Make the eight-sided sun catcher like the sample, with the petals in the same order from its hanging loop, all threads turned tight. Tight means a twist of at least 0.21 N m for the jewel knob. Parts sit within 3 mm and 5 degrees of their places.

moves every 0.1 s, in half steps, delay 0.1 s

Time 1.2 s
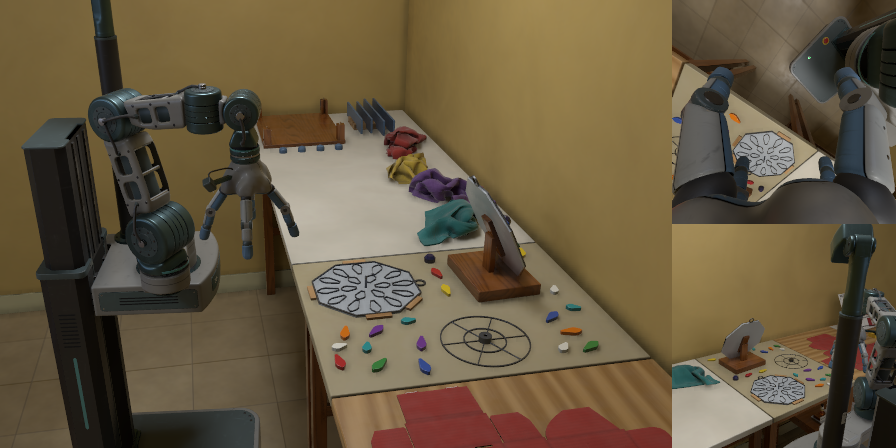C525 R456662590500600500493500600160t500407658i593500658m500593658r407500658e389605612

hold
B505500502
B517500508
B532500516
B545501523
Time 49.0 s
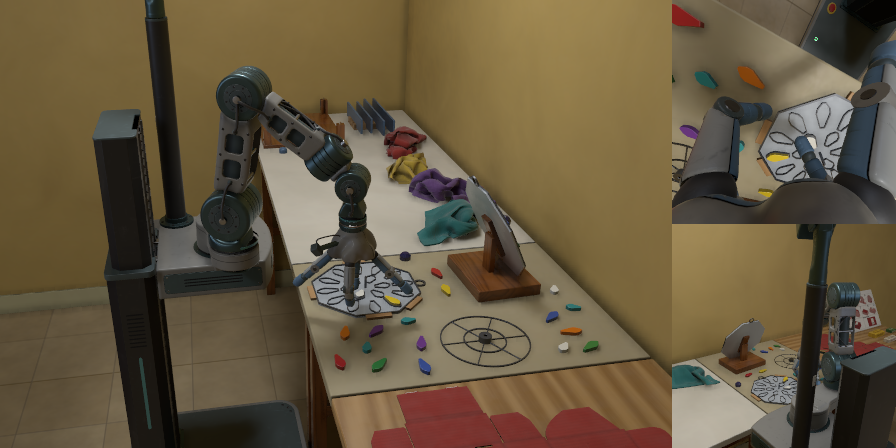C525 R508705592500600501508499600050t500466658i624500638m500534657r376500638e454594606

R483540430498484499500
R494546465497492501500
R499532490
hold
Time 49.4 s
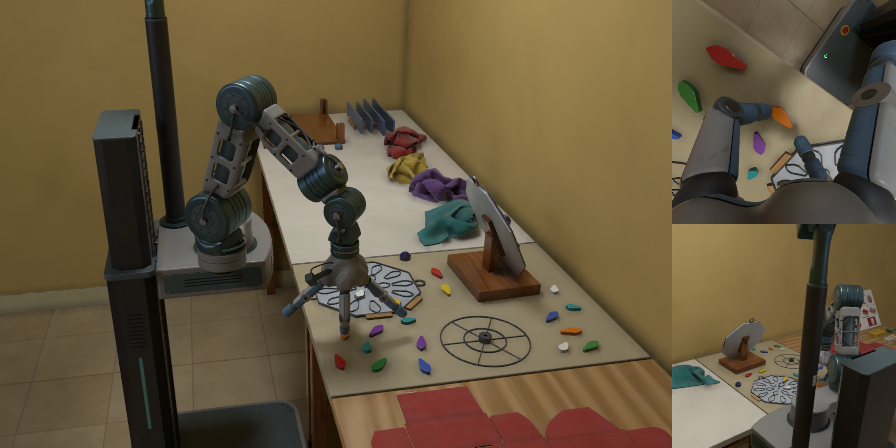C525 R506712582499600501500499600049t500466658i624500638m500534657r376500638e458597601

hold
R502500501
hold
R502504501t500505500m500495500
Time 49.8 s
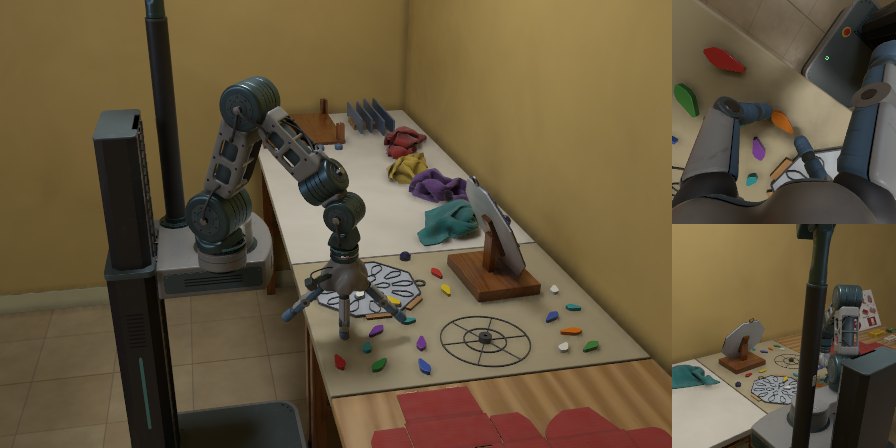C525 R505713582500600500500500600049t500466658i624500638m500534657r376500638e458597601

R502512501
R504514500t500505500m500495500
Rt500505500m500495500
Rt500505500m500495500
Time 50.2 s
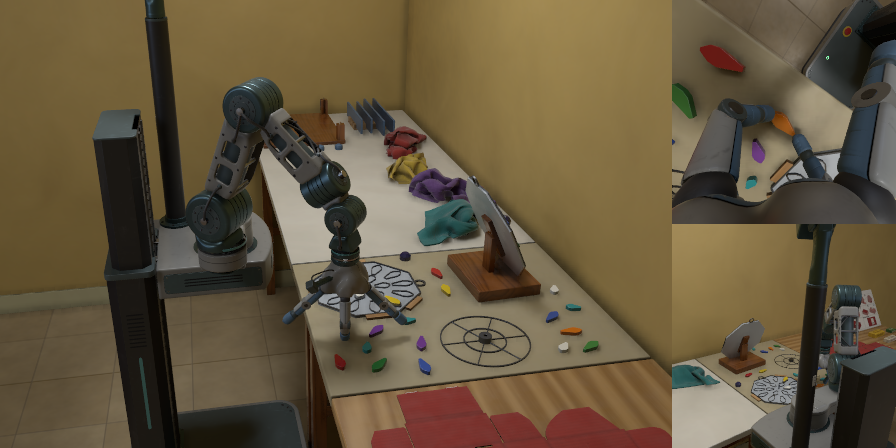C525 R506715582500600500500500600039t500471658i624500638m500529657r376500638e460597601

Rt500502499m500497499
Rt500504497i498500502m500492496r502500502
Ri495500505r505500504
Rt500505498i493500506m500492497r507500506
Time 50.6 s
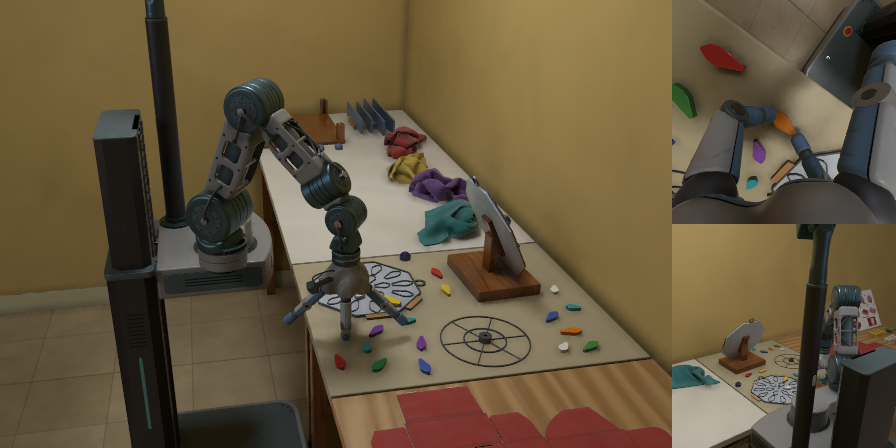C525 R506715582500600500500500600032t500474656i623500639m500525656r377500639e460597601

Rt500504499i493500506m500494498r507500506
Rt500504499i493500505m500494498r507500505
Ri493500505r507500505
R500500500t500504499i493500505r507500505
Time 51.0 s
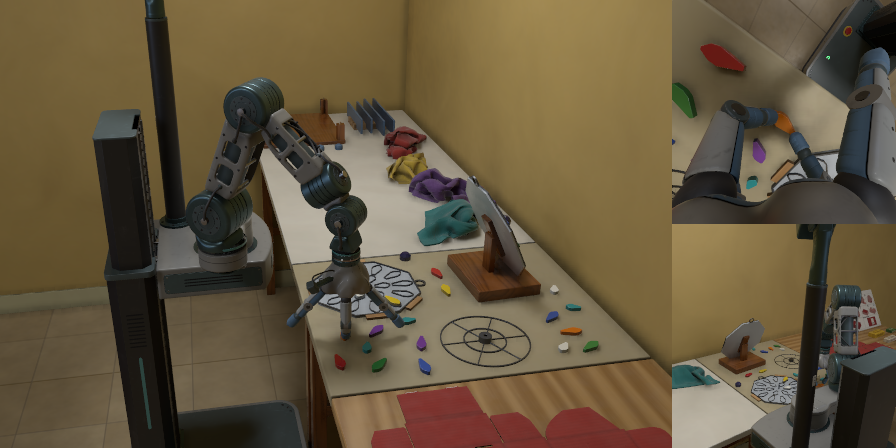C525 R506715582500600500500500600029t500476656i615500646m500524656r386500646e460597601

R499494502i493500505r507500505
R499472506500504500500i493500505r507500505
R498452517500514500500
R492448548501542503500i499500501r501500501
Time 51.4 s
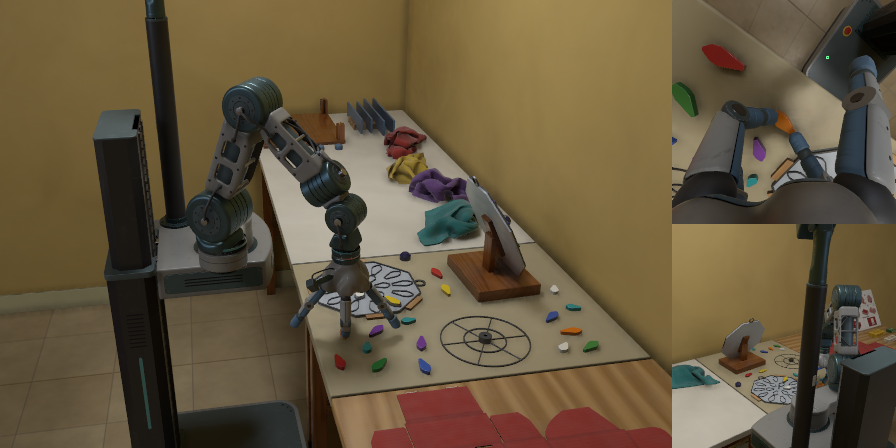C525 R506711583500600500503500600029t500476656i607500652m500524656r394500652e456596603

R487460579502572505500i503500498r497500498
R486478597501588507500
R485492603500592509500e487494525
R484500605500594509500e493498512
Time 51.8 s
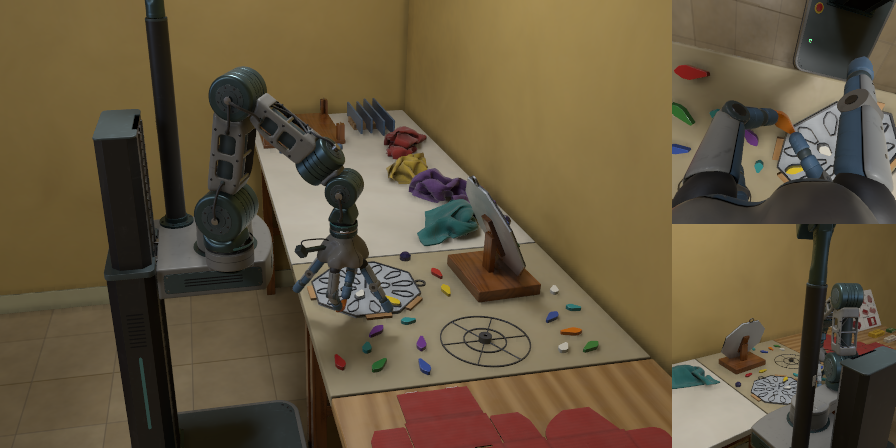C525 R503704599497600500551501586029t500476656i608500651m500524656r392500651e450593610

R483502604500594509500e496502507
R483500604499594511500e504502509
R484500605497594510500e509502512
R485506603495594509500e518502517
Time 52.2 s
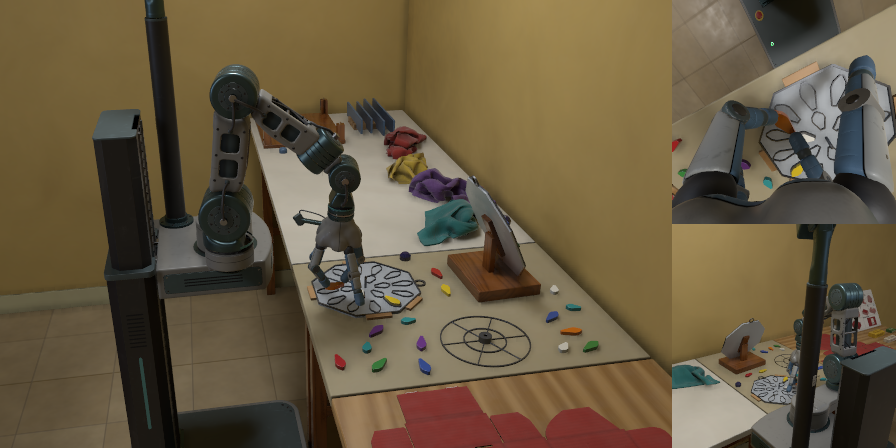C525 R500704620491600502594507534029t500476656i609500651m500524656r392500651e450593612

R485514599495588509500
R489530576497566510500
R494542549499542506500
R495532522501520503500
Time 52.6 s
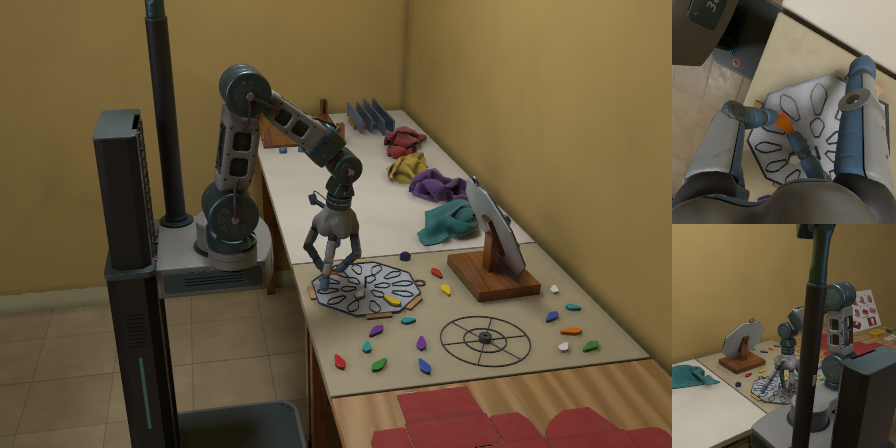C525 R497709639487599503596514477029t500476656i609500650m500524656r392500651e458594617

R498512508
hold
hold
R499506497
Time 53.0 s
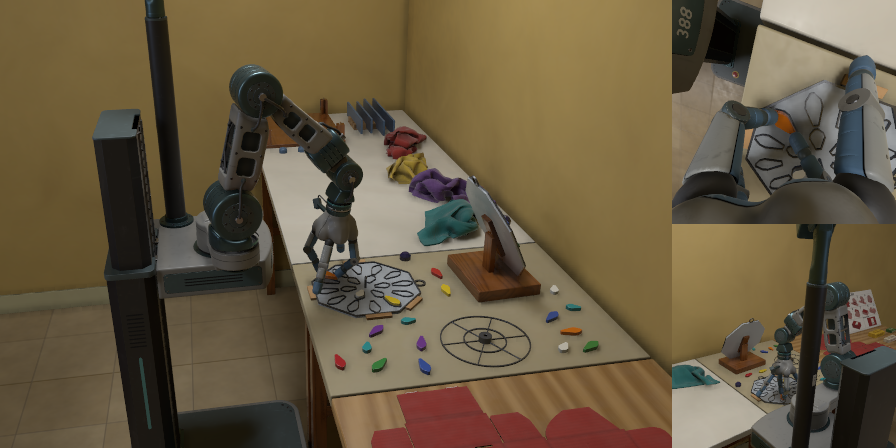C525 R497711640487599505596514475029t500476656i609500650m500524656r392500651e459594617

R498510495500498500500
R501510494
R505506496499498497500
R503504499498498492500e484504500
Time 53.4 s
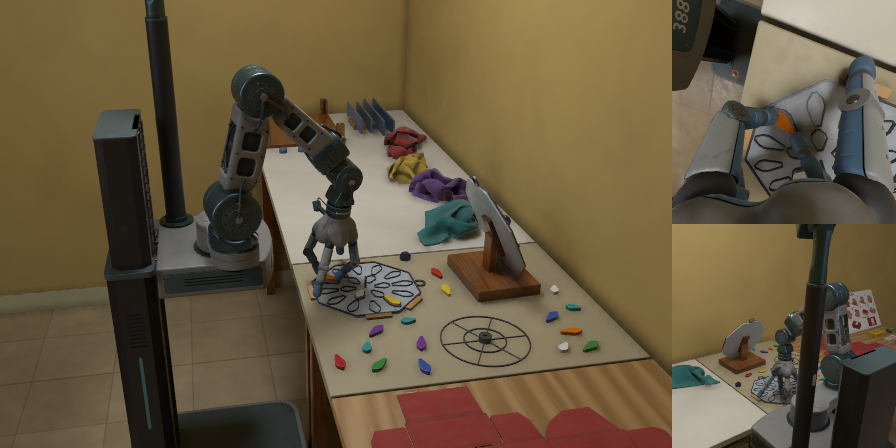C525 R497713639487599504596514476029t500476656i609500650m500524656r392500651e460595617

R500504500496500486500
R496504500493500483500
R496504503495500484500
R497502501497500489500
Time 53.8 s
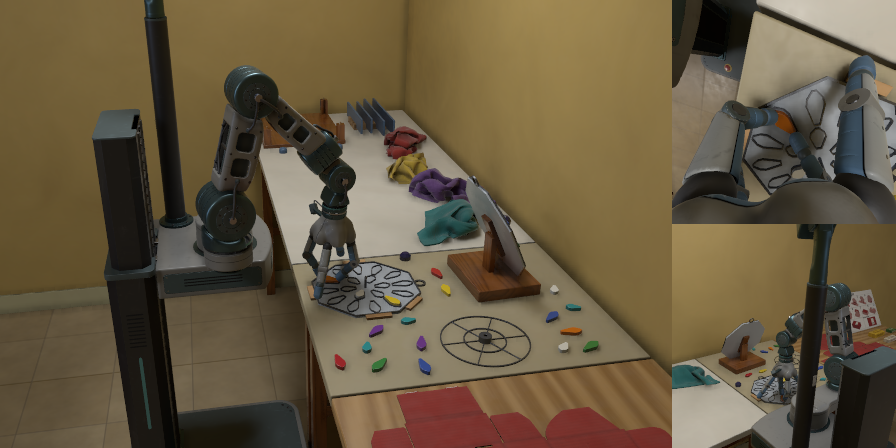C525 R497714639496600501597504476029t500476656i609500650m500523656r392500651e455594618

hold
R500502500
hold
hold
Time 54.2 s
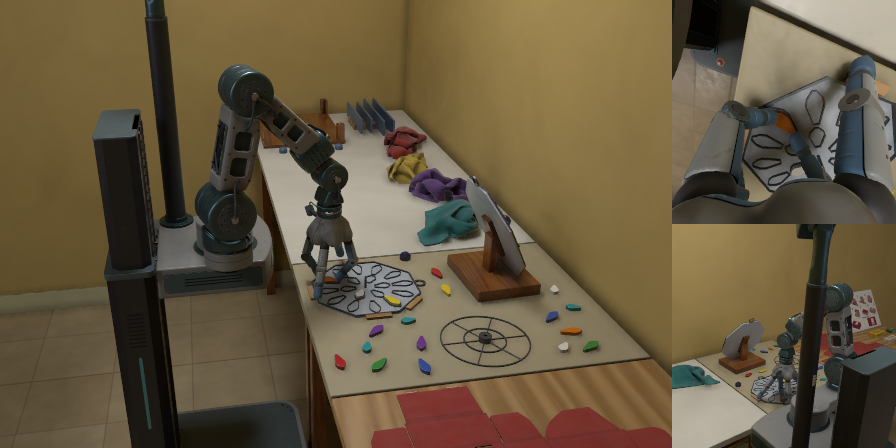C525 R497714639500600500597500476029t500476656i609500650m500524656r392500651e454594617

R500500500t500503499i502500499m500495498r498500498
R500498500t500498500i506500496m500501500r494500496e490504501
R500492500t500492501i509500493m500508501r491500493e484504500
R499484497t500490501m500511502e481500497
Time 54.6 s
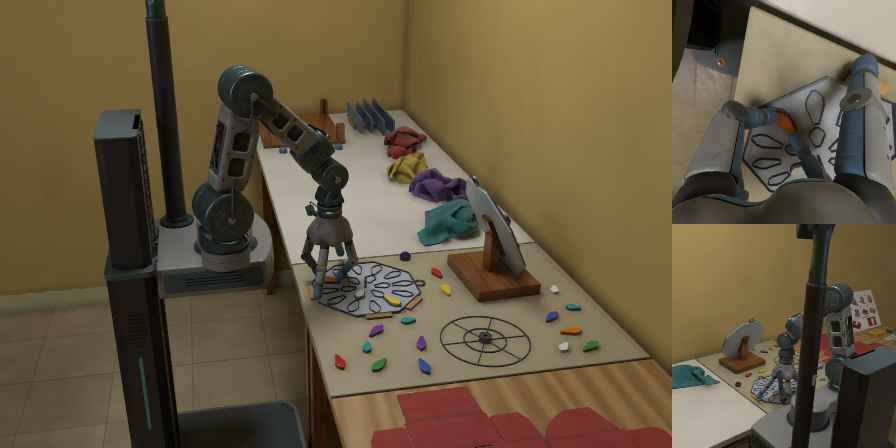C525 R497713639500600500597500476033t500473656i613500647m500525656r387500647e453595618

R502466488500504500500i506500495r494500495e471494487
R504454471500510500500i506500495m500505501r494500495
R505460432500522500500i505500495r495500495
R507476395500534500500i505500495r495500495
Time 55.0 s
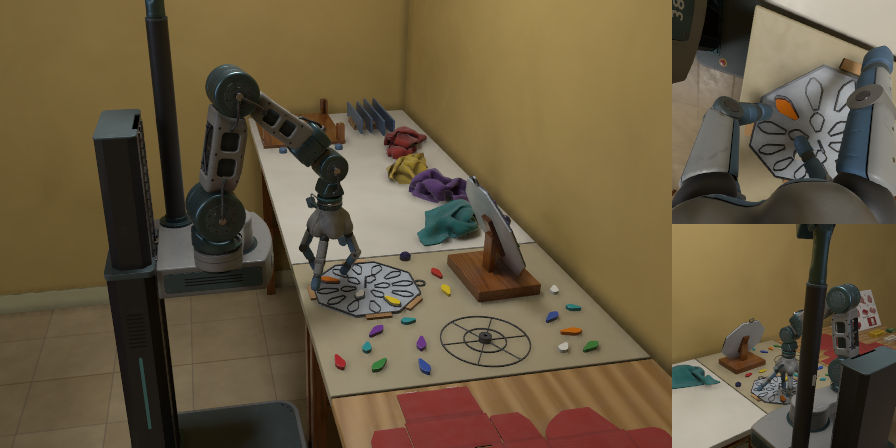C525 R498705629500600500594500465049t500466657i622500640m500534657r379500641e445593614

R508490375500540500500
R507498372500540500500
R509500373498540499500
R510500371497540501500
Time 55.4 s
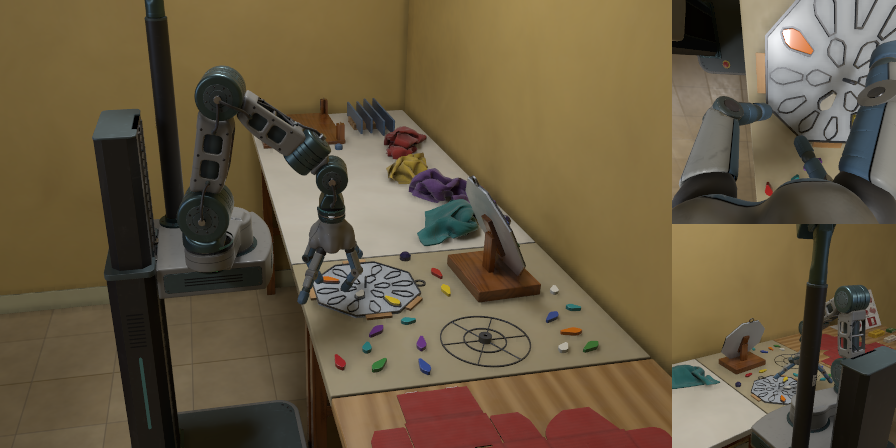C525 R499704606500600501582500443049t500466657i624500638m500534657r376500638e443594609

R510500371497542501500
R509500373498542499500
R509500373498540499500
R509502373498540499500
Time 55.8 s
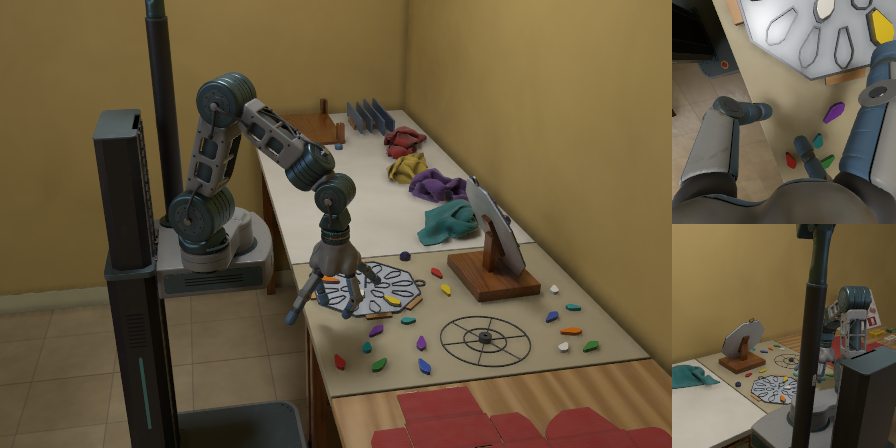C525 R501704576500600501559501419049t500466657i624500638m500534657r376500638e448596601

R510512376498540499500e531528446
R509522387498536499500e532532445
R503538422497526501500e534530454
R506548460497514501500e528524470
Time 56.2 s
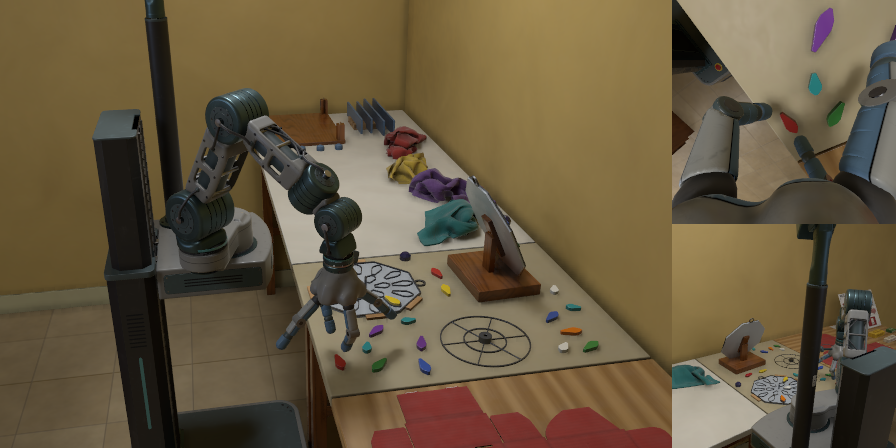C525 R502708556500600501540501408049t500466657i624500638m500534657r376500638e454602590

R504536488
hold
hold
hold
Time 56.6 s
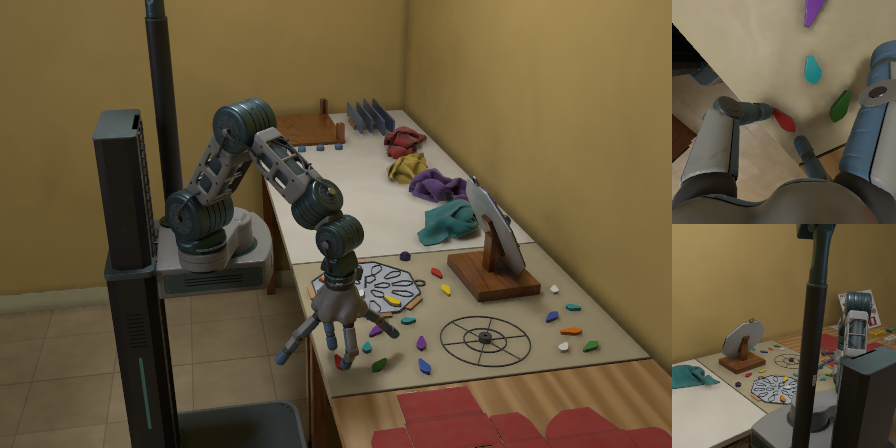C525 R503713555499600500538500408049t500466657i624500638m500534657r376500638e456604588

hold
R500508500t500504500m500495500
R500514500
Rt500505500m500495500
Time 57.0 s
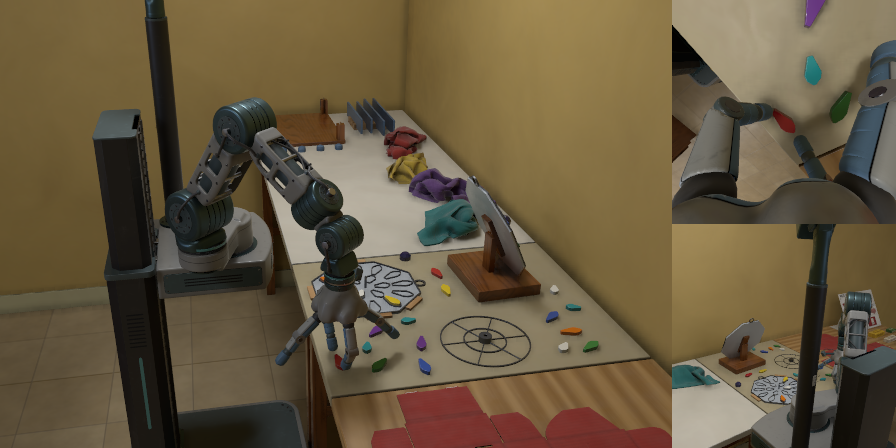C525 R503715555500600500538500408042t500469657i624500638m500530658r376500638e457604588

R500504500t500505500m500495500
Rt500505500m500495500
Rt500505500m500495500
Rt500502499i499500501m500496498r501500501
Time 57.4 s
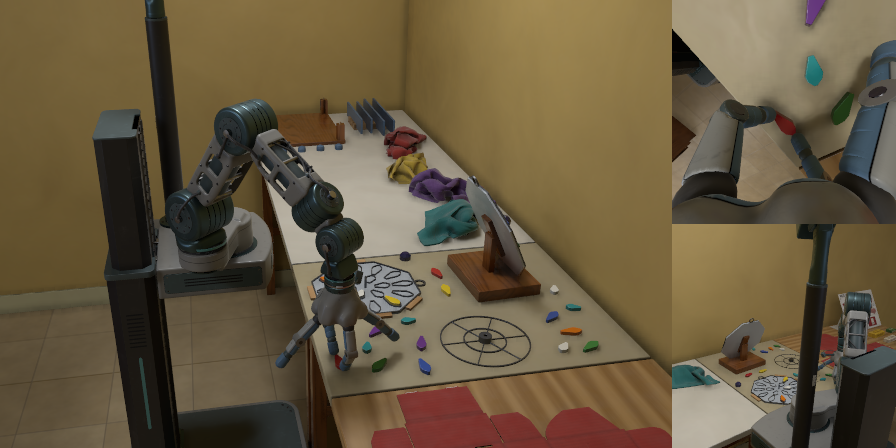C525 R503715555500600500538500408035t500473658i624500638m500527658r376500638e457604588

Rt500504497i497500503m500492496r502500502
Ri495500504r504500504
Rt500506498i493500505m500491497r506500505
Ri493500505m500492497r507500505
R500500500i493500505r507500505
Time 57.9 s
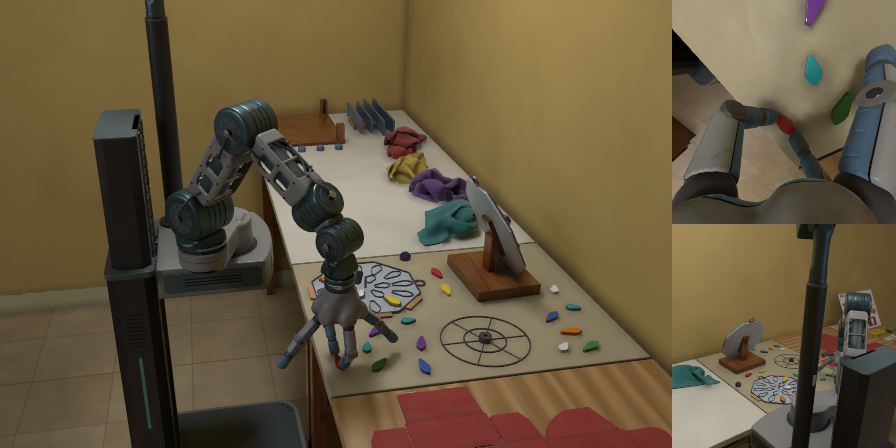C525 R503715555500600500538500408029t500476656i617500643m500523656r382500643e457604588

R500498500i494500504m500492497r507500505
R503484504500498500500i494500504r507500505
R506460510501496498500i495500504r507500505
R517446536501482498500i496500503r507500504
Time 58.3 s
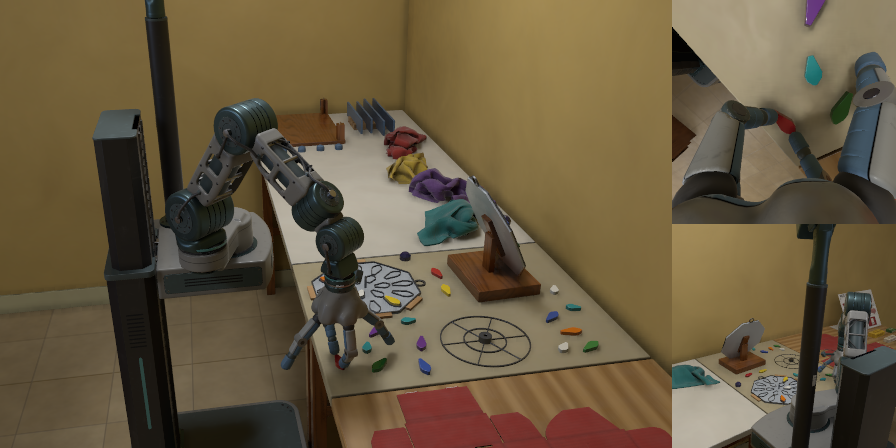C525 R503712555500600500539500408028t500475656i611500647m500523656r389500648e456603589

R534452575500462496500i495500503r507500504
R551470607500446496500i493500504r508500504
R558486620500440496500
R559498623498438495500i495500503r505500503
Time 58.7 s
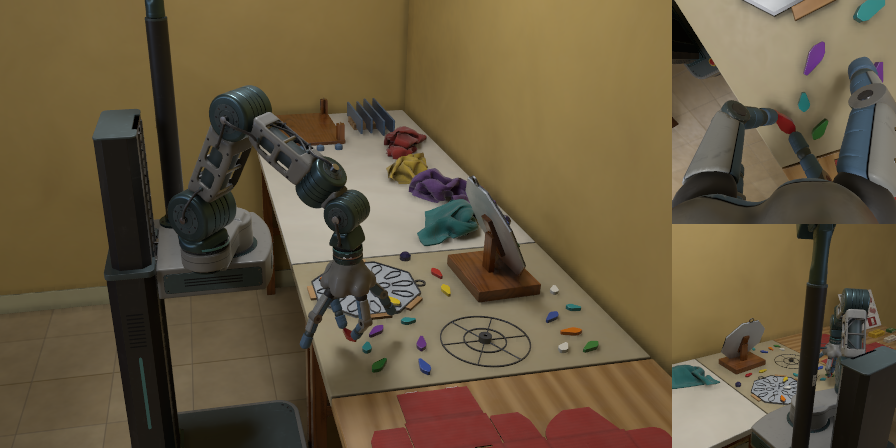C525 R511704572503600500564499423028t500475656i605500652m500523656r398500653e455599598

R561500623499438493500i496500503r504500502
R560500625499438493500i496500503r503500502
R561500623498438492500i496500502
R558500624497438494500e532506538
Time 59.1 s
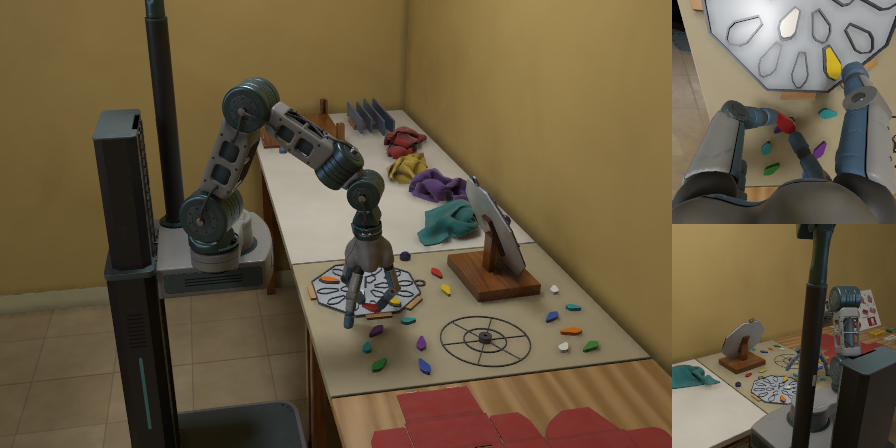C525 R523704597507600501591494459028t500475656i600500655m500523656r402500655e461598607

R558500624497438494500
R559502623497438494500
R560506621495438493500
R549518603495448493500
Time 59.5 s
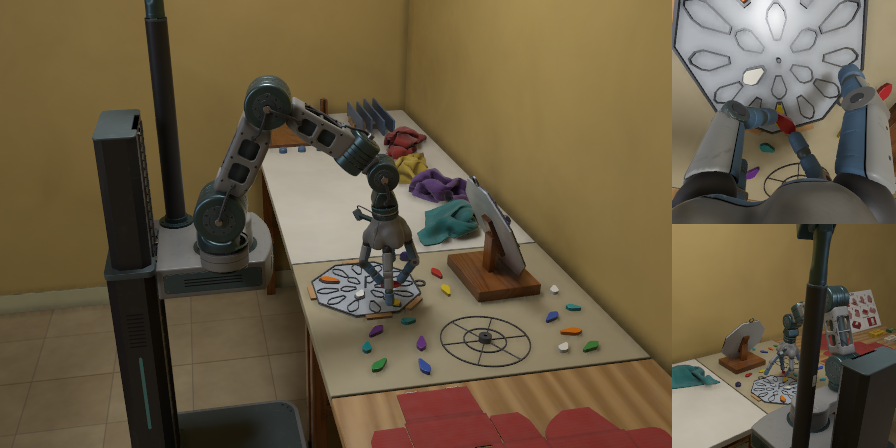C525 R536704623511599502599489503028t500475656i597500656m500523656r403500656e471599615

R531536569497466494500
R515538535499482497500
R505522512
R502506501
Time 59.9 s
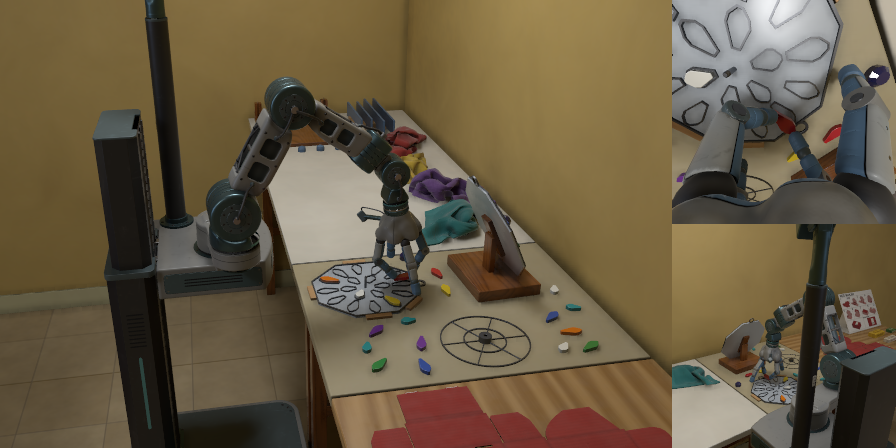C525 R542711636513599502596487526028t500475656i597500656m500523656r403500656e478602620

hold
hold
R501504498500502500500
R501508498502504501500
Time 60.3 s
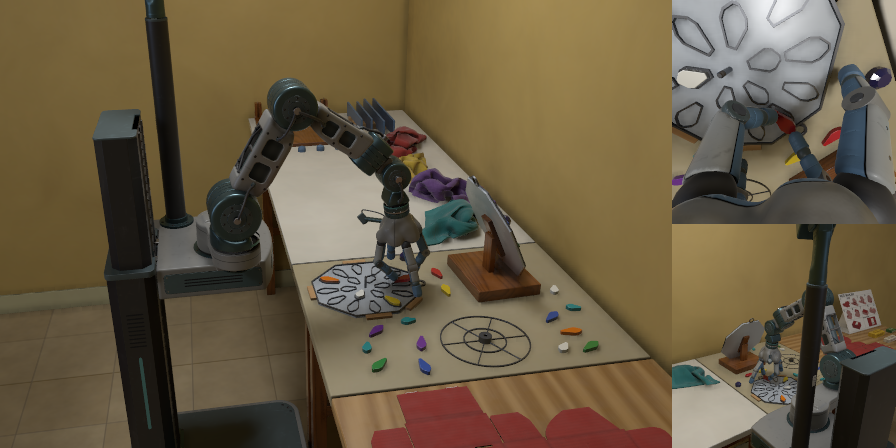C525 R542711636513599502596486525028t500475656i597500656m500523656r403500656e478602620

R498508499
R496506498499502502500
R496504500498500508500
R499504502497500514500
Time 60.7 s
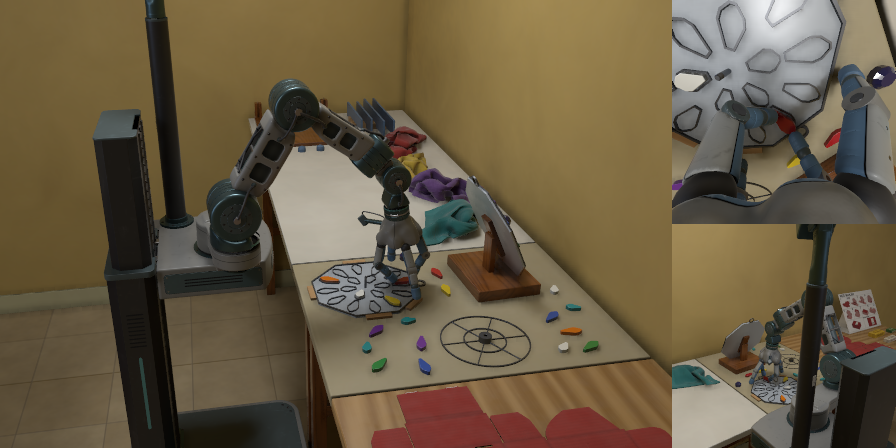C525 R541712636512599502597488523028t500475656i597500656m500523656r403500656e479603620

R504506500498500517500
R504506500496500516500
R503504499496500512500
hold
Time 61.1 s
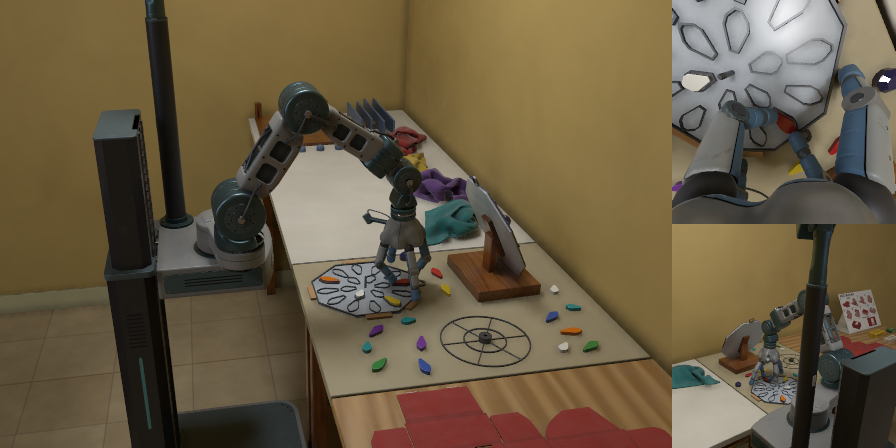C525 R542713636500600500597500523028t500476656i597500656m500523656r403500656e485605622

R500500500
hold
hold
Rt500504499i503500499m500493498r497500499
R500498500t500501500i512500493m500499499r487500493
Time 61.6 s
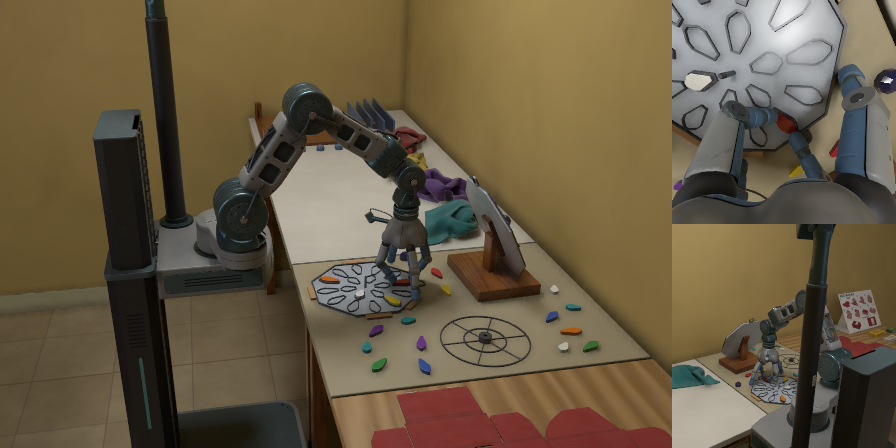C525 R542713636500600500597500523028t500476656i598500655m500523656r402500656e486605622

R500492500t500496501i519500489m500505501r485500491
R502482496t500495501i515500490m500507501r480500486
R510464485498504499500i514500490r484500488
R524450468494508499500i511500491r489500491
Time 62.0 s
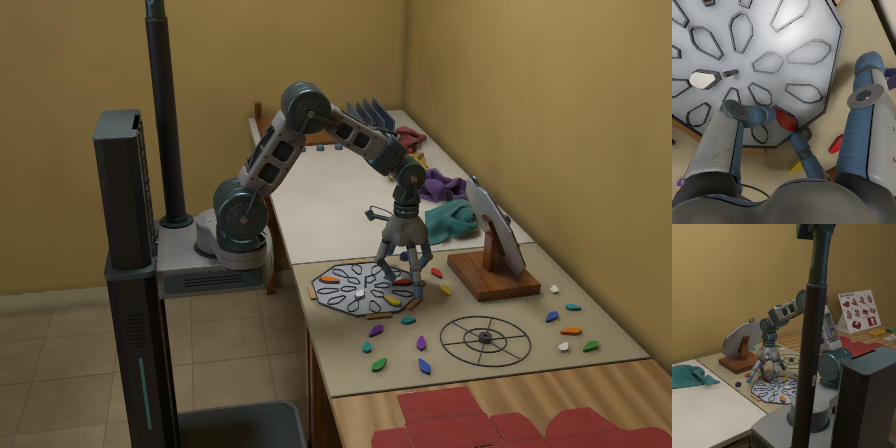C525 R542710635500600499597500522038t500471658i616500645m500528657r382500643e484604622

R549460438486518501500r494500495
R572480409479526500500e549526497
R585496393474528497500e565538501
R581504391474528497500e573542503
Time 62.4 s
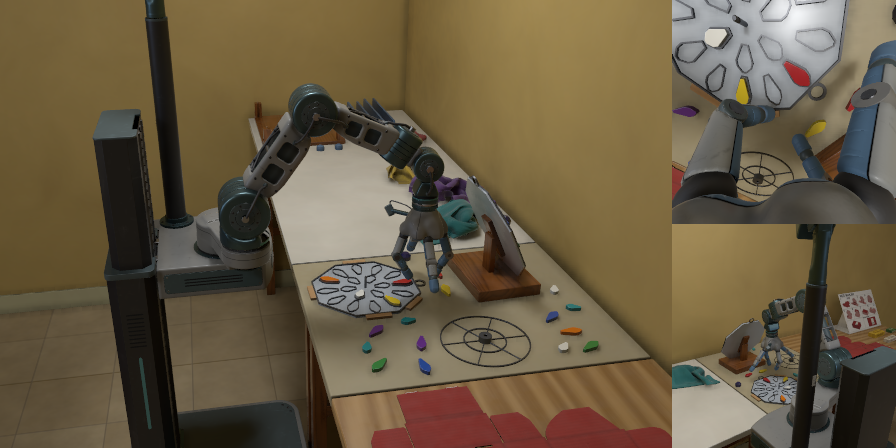C525 R557704614499599485600502504040t500471658i624500638m500530657r376500638e492607621

R566516415479522498500
R546526441484516496500
R522520468488508496500
R508508489
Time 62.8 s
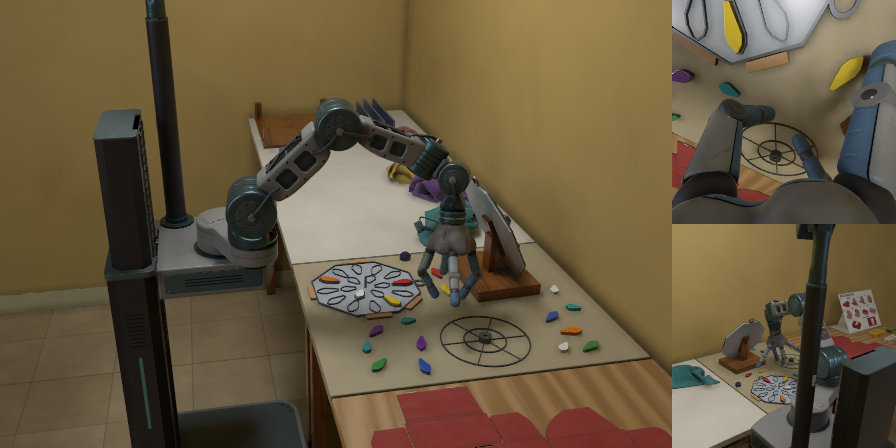C525 R565708604498597476600500494040t500471658i624500638m500530657r376500638e502614621

R503502499
hold
hold
R501506482
R498512465
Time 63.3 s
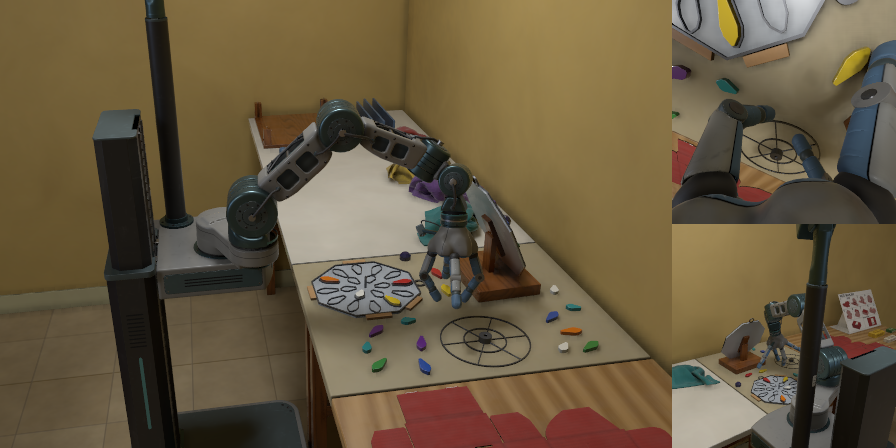C525 R566708603499597475600500495040t500471658i624500638m500530657r376500638e503614621

R497522467
R497528480
R493520478
R487508466
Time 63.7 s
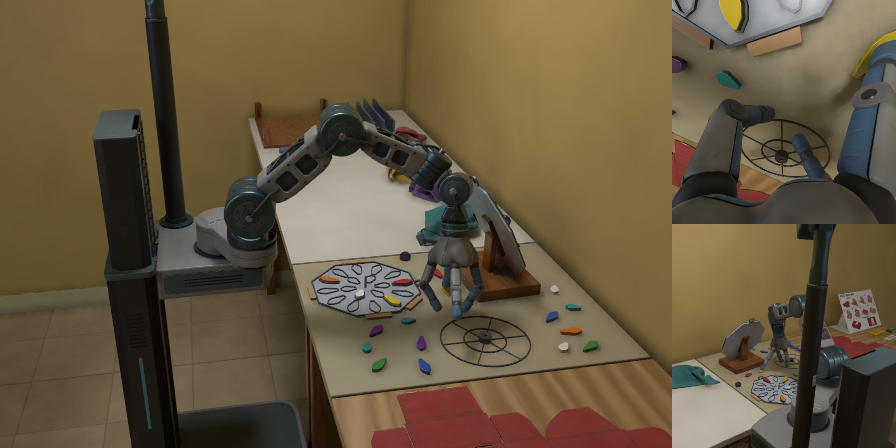C525 R565712598499597475600500495040t500471658i626500637m500530657r376500638e503616618

R475504446
R467502430i497500503
R461502420i496500504
R461502416
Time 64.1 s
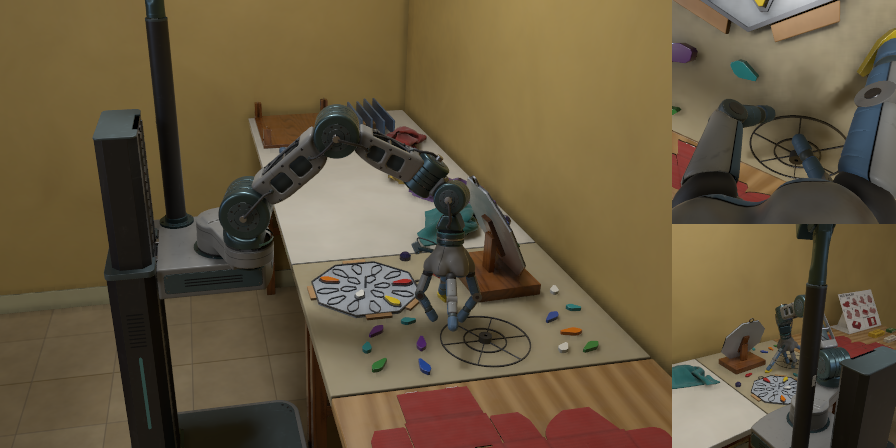C525 R560712586499597476600500495040t500471658i627500635m500530657r376500638e499614611

R462502418i495500504e470504459
R464502424i495500505e474502463
R470502438e483500473
R481502456i494500505e490502481
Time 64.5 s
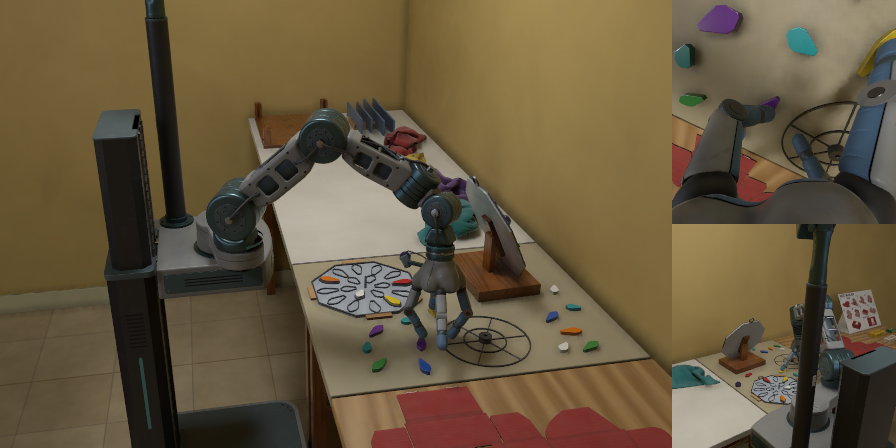C525 R552713569499597476600500494040t500471658i627500635m500530657r376500638e494614603

R490502476i495500505e496502491
Ri494500505
Ri494500506
Ri493500506
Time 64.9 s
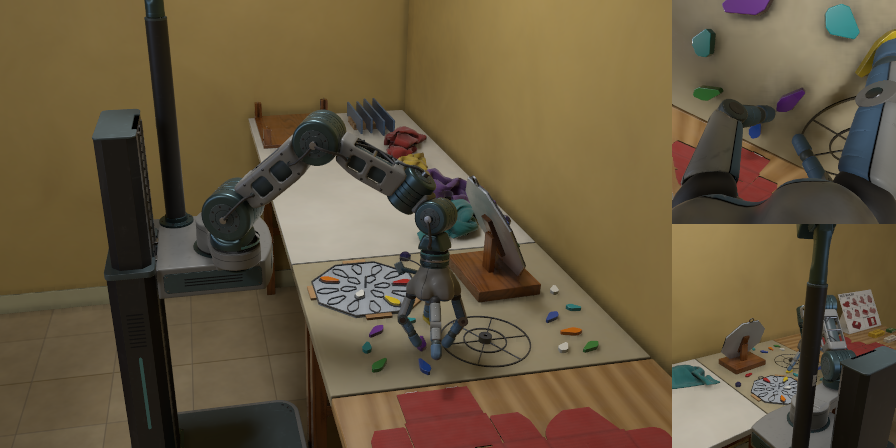C525 R551712566499597476600500494040t500471658i626500636m500530657r376500638e493614601

R500502500i493500506
R500498500t500495500i493500506m500504500
R500492500i493500506
R500484500i494500505
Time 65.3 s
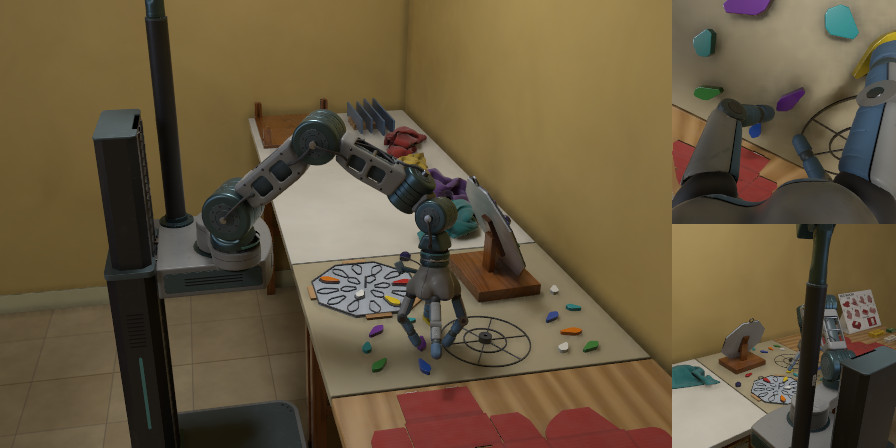C525 R551712565499597476600500494046t500467658i622500640m500532657r376500638e492614601

R502476501i495500504m500502500
R501470510501510498500i501500499
R501468523506526494500i505500496
R502474542508548489500
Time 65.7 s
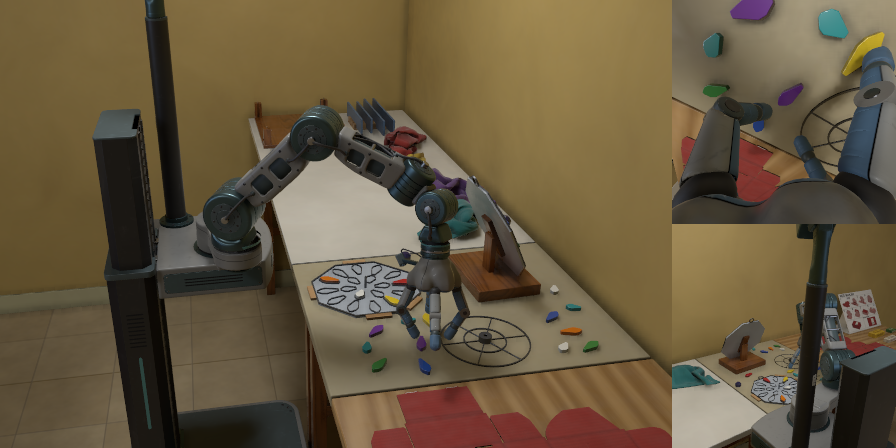C525 R551706568499597477599498486049t500466658i620500641m500534658r376500638e491611602

R505484559512568486500i504500497
R505494571515582485500
R505498575518588487500
R503502574519588490500e491498504
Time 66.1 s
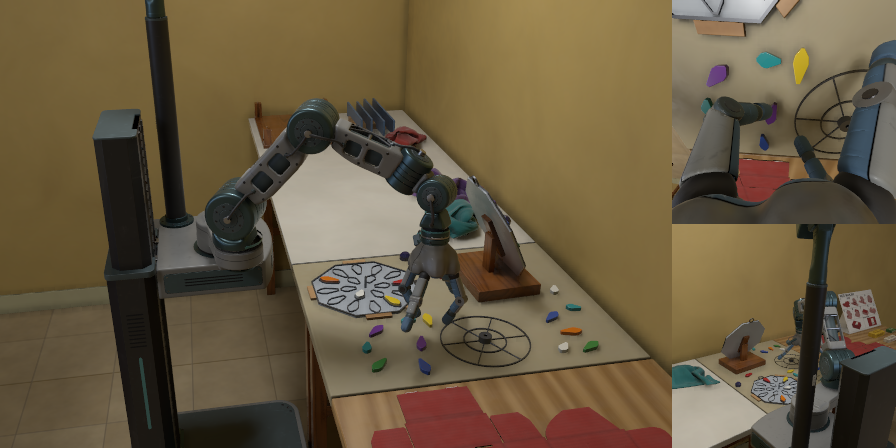C525 R552704582499599487576493436049t500466658i624500638m500534658r376500638e489609605

R504504573518588492500
R503516563516576495500
R504530548514556496500
R503532529508532498500
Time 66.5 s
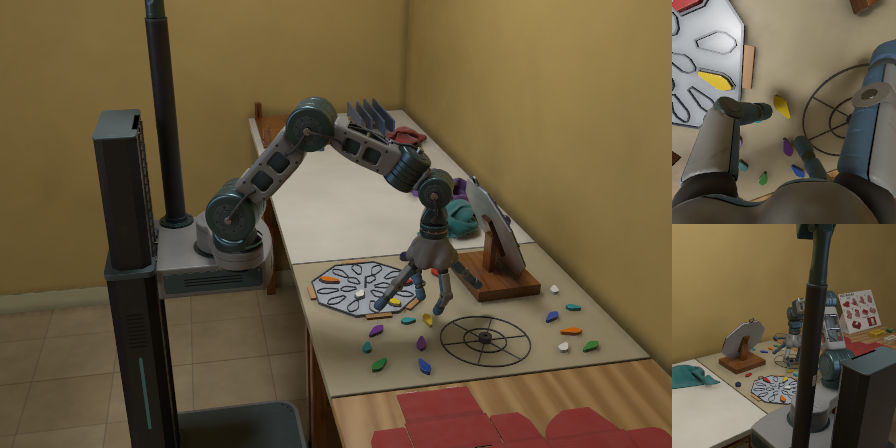C525 R552707595500600498532498405049t500466658i624500638m500534658r376500638e489609606

R501516512504514500500
hold
hold
hold
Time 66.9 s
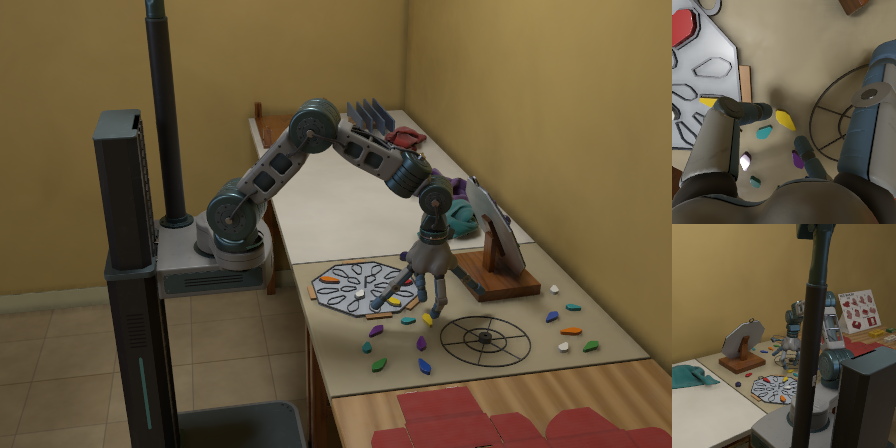C525 R553709596499600500527500404049t500466658i624500638m500534658r376500638e490609606

hold
R499516493501502498500t500505500m500495500
R499530488500504500500
R499530490500504500500t500505500m500495500
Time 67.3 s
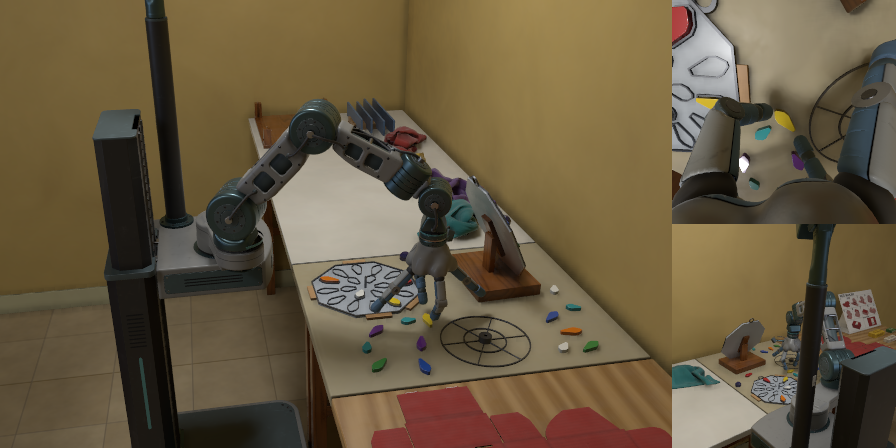C525 R552713595499600500525500403041t500470658i624500638m500530658r376500638e491610605

R502520496t500506500m500495500
Rt500505500m500495500
Rt500506500m500495500
Rt500502499m500497499
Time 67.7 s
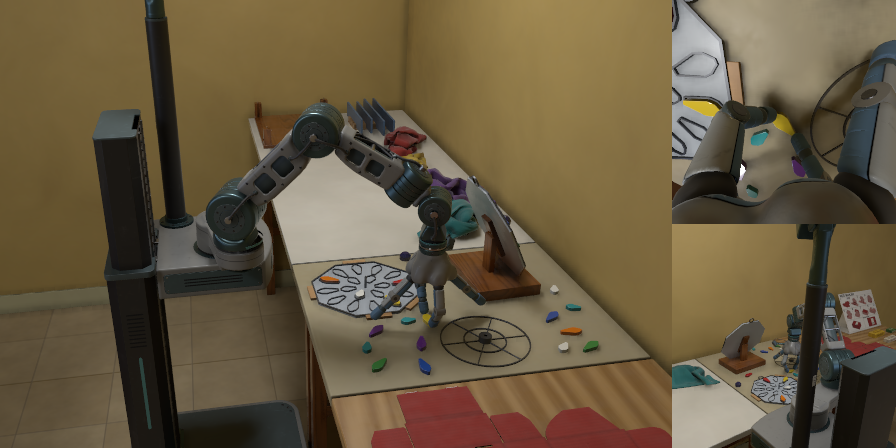C525 R553715595500600500524500403034t500474658i624500638m500527658r376500638e492611605

Rt500507497i497500502m500490496r503500502
Rt500508496i493500506m500488495r507500506
Rt500507498m500489496
Rt500507498i493500505r507500505
Ri493500505r507500505
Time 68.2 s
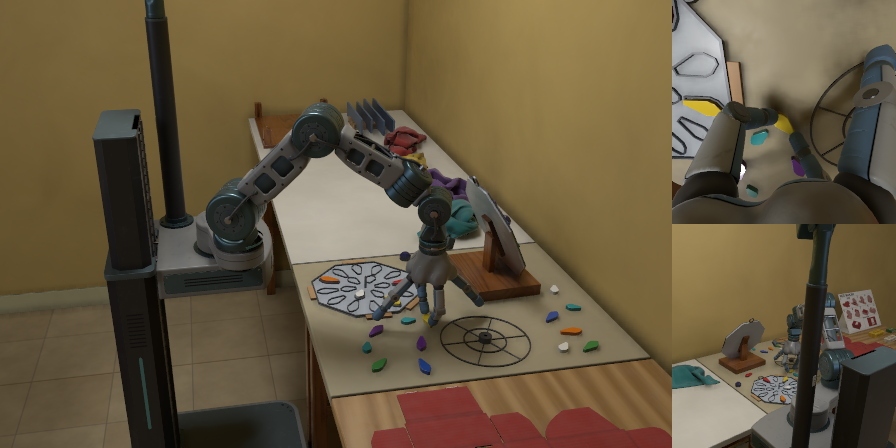C525 R553714595500600500524500403028t500477657i617500644m500524657r383500644e492611605

R500500500i493500505r507500505
R496486503i493500505r507500505
R494462508500498500500i493500505r507500505
R476448528502492501500i493500504r507500504
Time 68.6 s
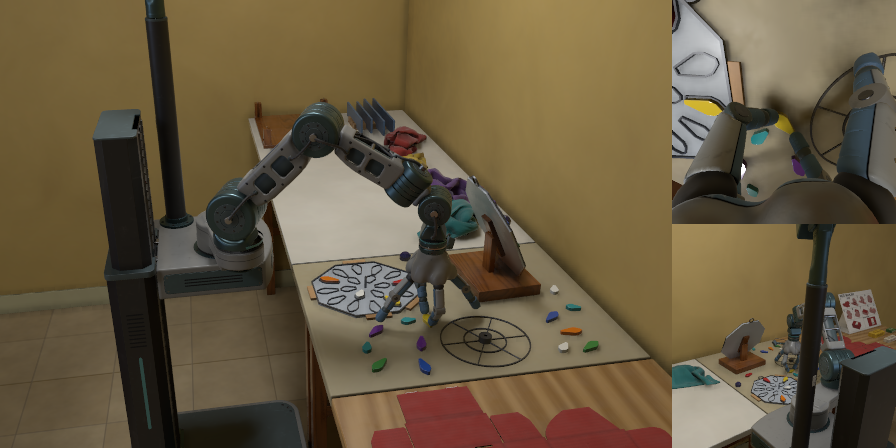C525 R552711595500600500525500403028t500477657i609500650m500524657r391500650e490610605

R448452558503482504500i493500504r507500504
R423468584504476505500i493500504r507500504e434464526
R414484597506474506500i493500504r507500504e431466527
R410496599506474506500e438474526
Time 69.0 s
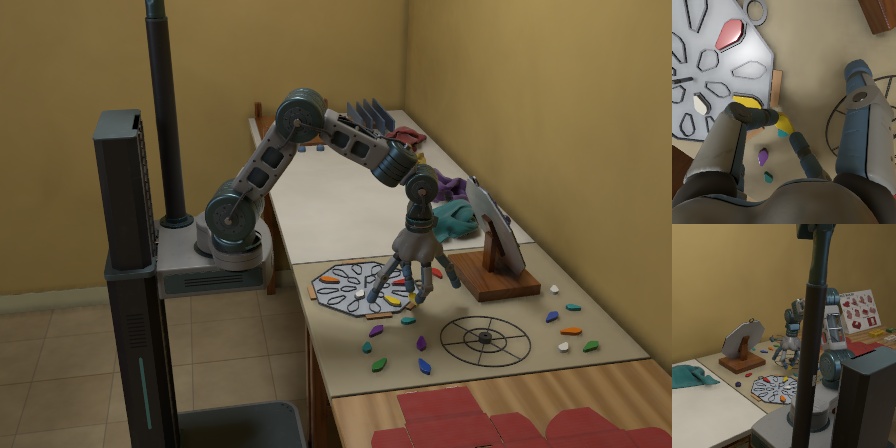C525 R541704608498600502537503407028t500477657i602500654m500524657r398500654e478602610

R411500602507472504500
R409500601509472505500
R408500600509472505500
R410504599509472505500
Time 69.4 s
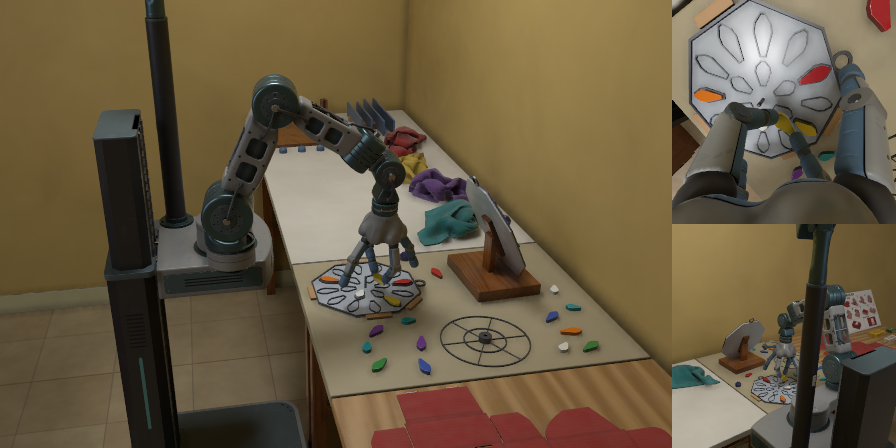C525 R519704631495600506556508418028t500477657i598500656m500524657r402500656e465597615

R412506600509472505500
R425518585507476504500
R451536558505484503500
R475538530504492502500
